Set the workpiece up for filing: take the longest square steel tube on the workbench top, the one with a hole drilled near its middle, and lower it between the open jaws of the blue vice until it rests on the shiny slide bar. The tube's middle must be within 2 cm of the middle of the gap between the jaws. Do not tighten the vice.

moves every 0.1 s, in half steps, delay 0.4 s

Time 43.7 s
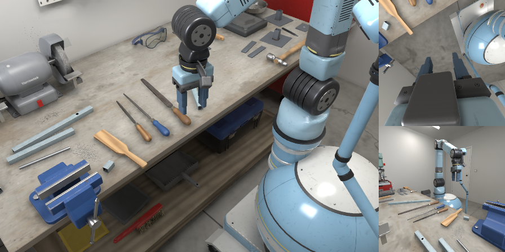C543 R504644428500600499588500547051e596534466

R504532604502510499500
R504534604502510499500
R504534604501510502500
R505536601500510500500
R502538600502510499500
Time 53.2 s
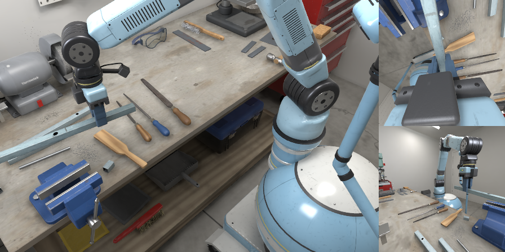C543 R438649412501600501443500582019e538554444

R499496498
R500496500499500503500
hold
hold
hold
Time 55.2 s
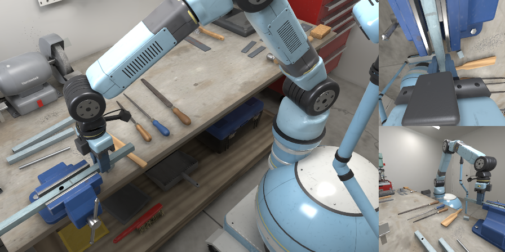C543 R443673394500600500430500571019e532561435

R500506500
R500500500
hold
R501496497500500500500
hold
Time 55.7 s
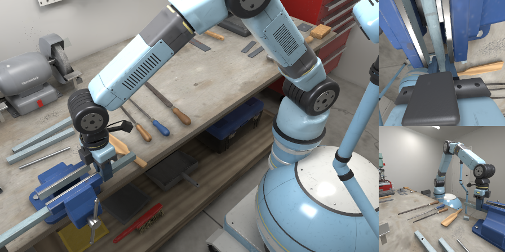C543 R443680394500600500430500571019e529564434

hold
R500498500500500500537
hold
hold
hold
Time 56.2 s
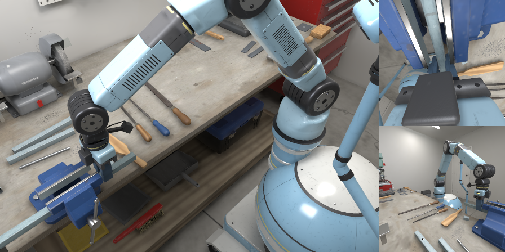C543 R443680394500600500430500571019e529564434

hold
hold
hold
hold
R502488499
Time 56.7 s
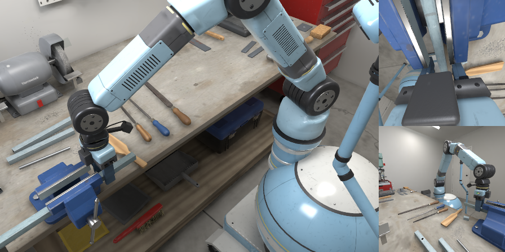C543 R443680394500600500430500571052e529564434

R502470499
R503448501
R503428501e525480507
R506412505e533474511
R511406509e536470516
R513408515
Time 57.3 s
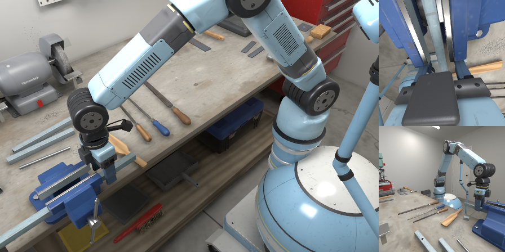C543 R443677394500600500430500571056e531562435

R515420514
R515438514
R512456511
R508474506
R503488503
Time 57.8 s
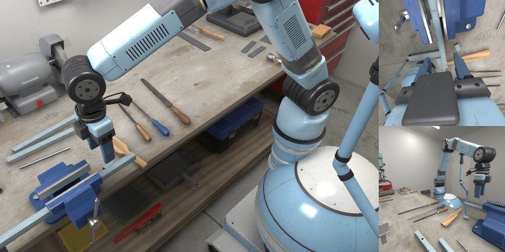C543 R445654396500600500430500571056e540554439

hold
hold
hold
hold
hold
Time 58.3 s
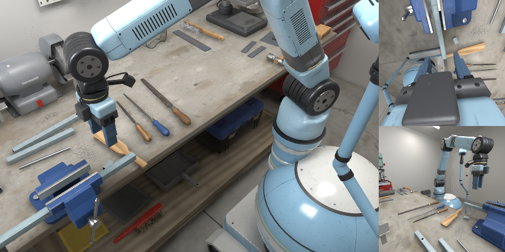C543 R447647398500600500430500571056e543552441

hold
hold
hold
hold
hold
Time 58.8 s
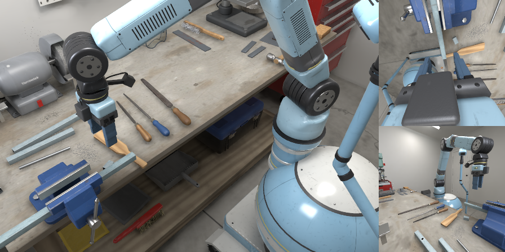C543 R447647398500600500430500571056e543552441

hold
hold
hold
hold
hold
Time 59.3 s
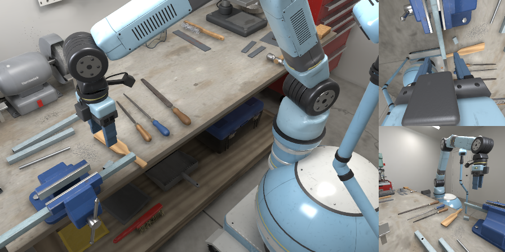C543 R447647398500600500430500571056e543552441

done
